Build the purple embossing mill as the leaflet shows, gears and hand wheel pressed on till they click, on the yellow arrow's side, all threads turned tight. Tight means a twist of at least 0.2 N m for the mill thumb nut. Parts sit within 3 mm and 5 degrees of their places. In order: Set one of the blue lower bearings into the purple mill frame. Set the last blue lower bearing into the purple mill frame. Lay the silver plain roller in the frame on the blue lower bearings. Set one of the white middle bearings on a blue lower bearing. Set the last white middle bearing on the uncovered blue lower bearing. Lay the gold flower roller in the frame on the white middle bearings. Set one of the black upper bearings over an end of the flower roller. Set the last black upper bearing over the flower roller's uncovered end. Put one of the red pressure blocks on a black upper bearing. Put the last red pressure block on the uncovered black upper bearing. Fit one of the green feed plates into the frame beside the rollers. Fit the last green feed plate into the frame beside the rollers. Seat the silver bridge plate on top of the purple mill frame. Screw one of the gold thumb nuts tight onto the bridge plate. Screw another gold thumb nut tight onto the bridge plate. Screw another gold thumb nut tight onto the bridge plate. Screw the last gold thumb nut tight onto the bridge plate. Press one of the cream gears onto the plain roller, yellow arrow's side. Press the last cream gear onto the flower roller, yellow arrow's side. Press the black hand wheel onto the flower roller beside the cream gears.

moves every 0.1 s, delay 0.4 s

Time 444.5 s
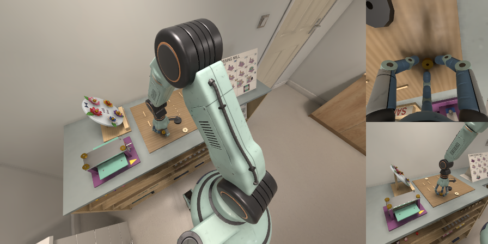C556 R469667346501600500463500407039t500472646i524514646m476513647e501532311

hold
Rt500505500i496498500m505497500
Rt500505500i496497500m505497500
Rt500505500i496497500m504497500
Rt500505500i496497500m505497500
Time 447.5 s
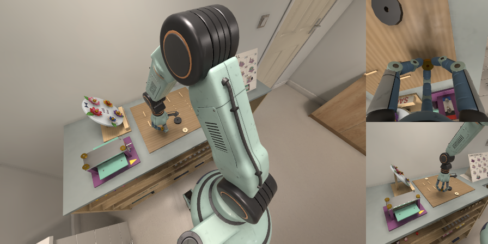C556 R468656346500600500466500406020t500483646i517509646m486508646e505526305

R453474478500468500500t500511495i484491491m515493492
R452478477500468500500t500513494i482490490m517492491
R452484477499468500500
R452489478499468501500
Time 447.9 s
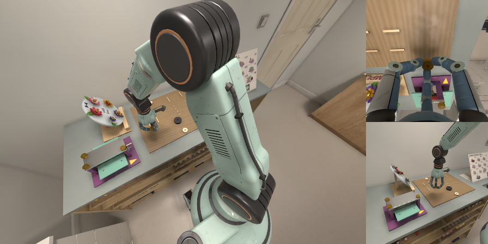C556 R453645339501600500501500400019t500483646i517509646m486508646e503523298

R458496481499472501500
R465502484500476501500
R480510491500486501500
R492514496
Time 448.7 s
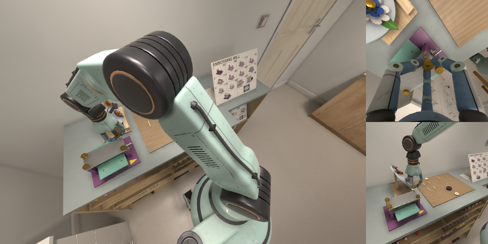C556 R417635322501600500575500434019t500483646i517509646m486508646e486531291

hold
hold
R499503501
R498505502
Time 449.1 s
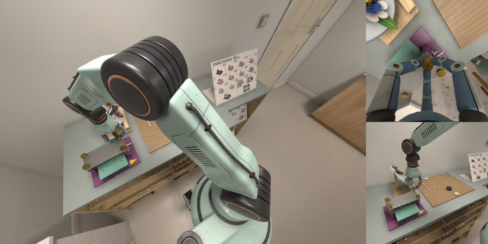C556 R416638322501600500576499435019t500483646i517509646m486508646e485532291

hold
hold
hold
hold
hold
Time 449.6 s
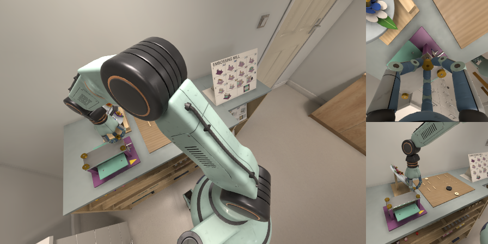C556 R416639323501600500576500435019t500483646i517509646m486508646e485533292

R500501500
R500502500i481490489m516493491
R500502500499500500500
R500503500
R500504500
R500504500
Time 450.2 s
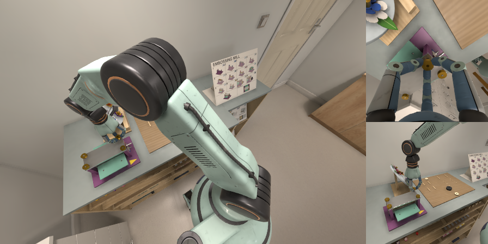C556 R416640323501600500576500435019t500483646i517509646m486508646e484533292

hold
hold
R500500500
hold
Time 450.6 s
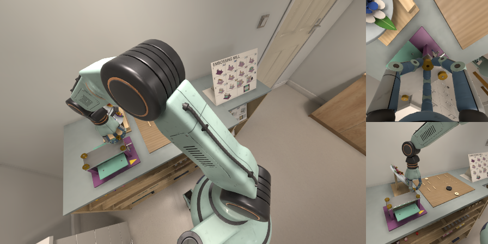C556 R416641323501600499576499435019t500483646i517510646m486508646e484534292

hold
R500501500t501511495i482489490m517494491
R500503500
R500504500
R500503500500504500500
R500502501501523500500
R500501501501543500500
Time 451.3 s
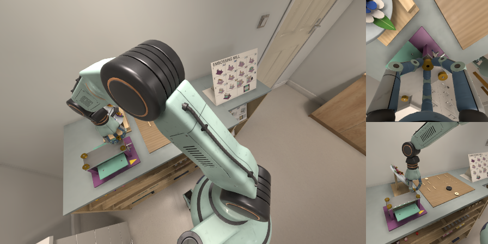C556 R416641323501600499576499435019t500483646i517510646m486508646e484534292

R500500501500551500500
R501500501500553500500
R501500501500553500500t501512494i481492489m515491491
R501500500500554501500
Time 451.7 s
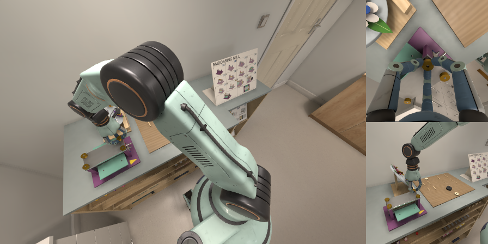C556 R416643323501600499571499429019t500483646i517509646m486509646e483535293

R501500500500554501500
R501500500500554500500
R500500500499553500500t501511495i480492490m515490491
R500500499499554500500
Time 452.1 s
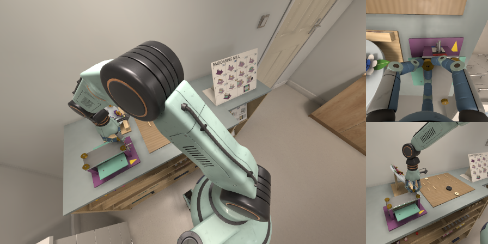C556 R416643323500600500491500400019t500483646i518508646m487511646e483534293

R500500499500555500500
R500500499500553500500t501512494
R500500499500554500500
R500500500500554500500
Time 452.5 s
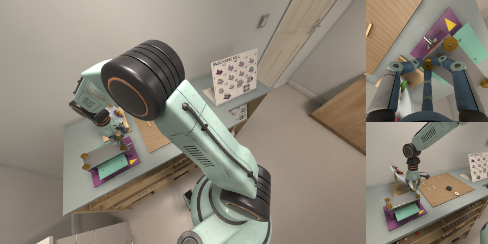C556 R416643323500600500421500438019t500483646i517508646m486510646e484534293

R500500500500554500500
R500500499500554500500
R499499499500553501500
R499499500500554501500
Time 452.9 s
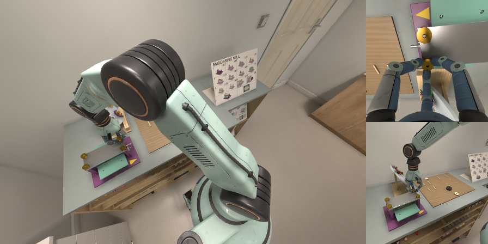C556 R416643323500600500401500516019t500483646i516509646m485508646e484534292

R499500500500553500500
R499500500500554500500
R499499500500554500500t501512494i482490489m517494491
R499499500500553500500
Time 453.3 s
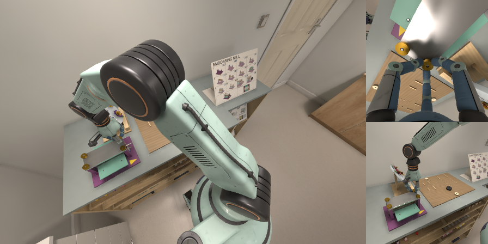C556 R417643322500600500445500584019t500483646i516510646m485508646e484534292

R499500500500553500500
R499499500500554501500
R499499501500553500500
R499499501500553500500
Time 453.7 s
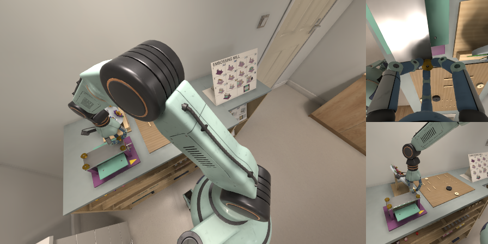C556 R416643322501600500524500597019t500483646i516510646m485508646e483534292

R499499501501554500500
R500499501501551500500
R500499501500531500500
R500499500500510500500
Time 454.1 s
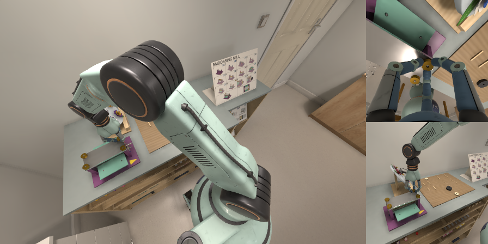C556 R416643322501600500587499549019t500483646i516509646m485508646e483534292

hold
Rt501511495i483490490
Rt501509496i487492493m513495494
Rt500503499i495497498m505498498
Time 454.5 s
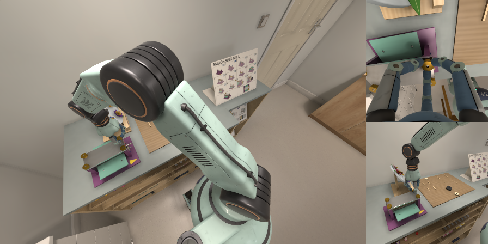C556 R416643323501600500599499485019t500483646i516510646m485509646e483534293

Rt500499500i501501500m499501500
Rt500497500i502502500m497502500
Rt500495500i504502500m496502500
Rt500493500i506503500m494504500
Ri504502500m495503500
Rm497502500
R500501500500497500500
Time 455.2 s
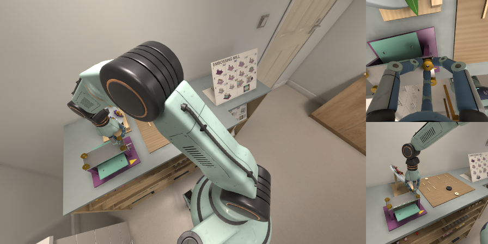C556 R416643322501600500599499483023t500481646i518511646m483510647e483534292

R500501500500477500500
R500500500500456500500
R500500500500448500500
R500500500500447500500
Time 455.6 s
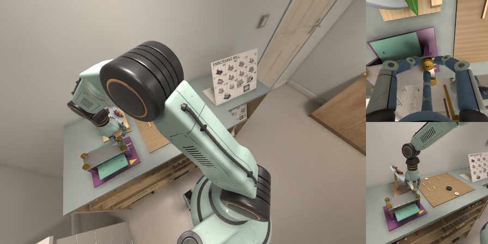C556 R416643322501600500599499483035t500475646i522513646m478513647e483534292

R500500500500445500500
R500500500500446500500
R500500500500446500500
R500500500500446500500
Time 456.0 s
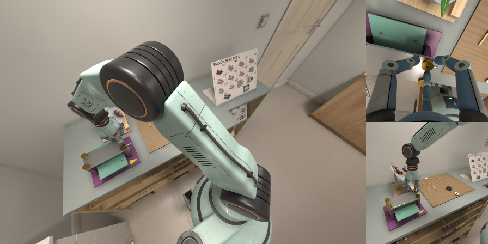C556 R416643322501600500593499537036t500474646i522513646m478513647e483534292

R500500500500446500500
R500500500500446500500
R500500501500446499500
R500500501500446499500
